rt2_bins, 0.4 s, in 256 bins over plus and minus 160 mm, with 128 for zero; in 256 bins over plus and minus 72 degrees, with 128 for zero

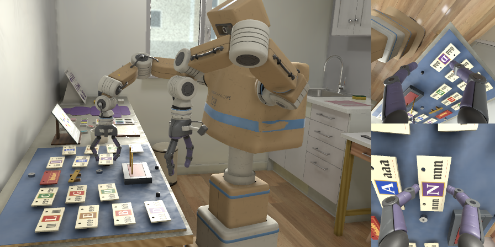R 479 -292 32, 1 0 -100, -98 20 -1, 54, tips 0 -36 146, 0 34 146. L 361 225 159, 0 0 -100, 82 57 0, 68, tips 0 43 146, 0 -42 147. Base. Camera 745 1138 518, -39 -89 -22, -92 39 3

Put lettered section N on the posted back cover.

0 112 155 179 128 129 129 177 128 128 128 128 128 128 128 128 128 128 128 128 117 128 128 128 128 128 128 128 128 128
